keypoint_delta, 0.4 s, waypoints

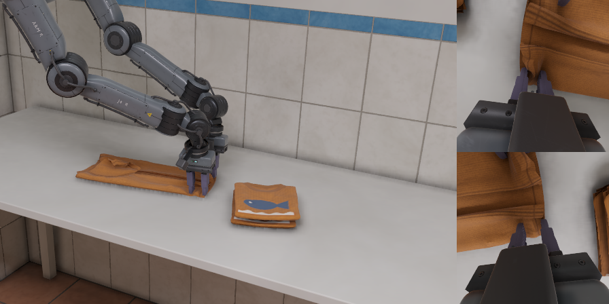R -59 734 1527, 4 99 13, 97 -1 -25, 30. L -31 734 1647, -3 99 -13, -97 0 25, 21. Base. Camera 1552, 1 37 93, 100 -4 0

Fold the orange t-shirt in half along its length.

R489504502519500496480500506 L489504503515500495484500503 B500500500
